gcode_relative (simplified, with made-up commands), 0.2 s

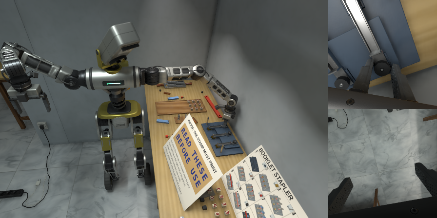R 317 -340 421, 0 0 -100, 0 100 0, 110. L 138 732 53, 0 0 -100, -80 60 0, 31. Base. Camera 1096 109 1009, -77 14 -63, 15 99 4

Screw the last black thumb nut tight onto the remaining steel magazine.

T2 G91 G1 X0.3 Y0.2 Z0.4 A0.0 B0.0 C0.6 S38.4
